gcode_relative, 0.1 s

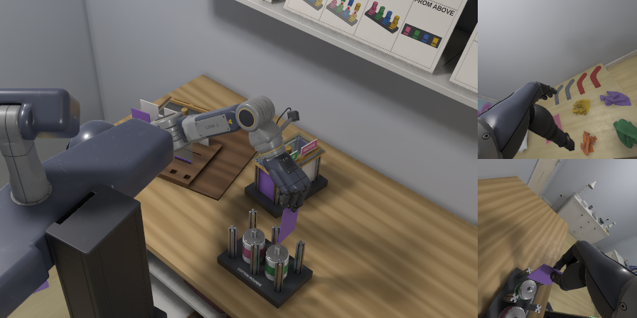R -255 -455 265, -4 9 -100, -97 22 6, 0, tips 15 38 124, 17 51 126, 6 45 63, -10 42 56, -22 42 51. L 544 -43 338, 0 0 -100, -100 0 0, 96, tips 15 12 123, 21 -106 124, 4 -106 125, -13 -107 122, -28 -104 102. Base. Camera -668 465 1292, 39 -64 -66, -85 -53 1

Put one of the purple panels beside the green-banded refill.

T1 G91 G1 X-4.9 Y5.6 Z-3.7 A-0.2 B-0.3 C-0.8 S0.5
